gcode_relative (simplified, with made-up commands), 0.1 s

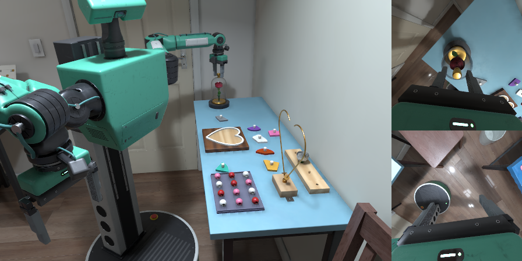R 343 -463 285, 0 0 -100, 0 -100 0, 110. L 57 805 201, 0 1 -100, 94 -35 0, 47. Base. Camera 760 -679 654, -46 77 -45, 87 49 -5

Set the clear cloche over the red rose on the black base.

T2 G91 G1 X0.5 Y0.0 Z3.8
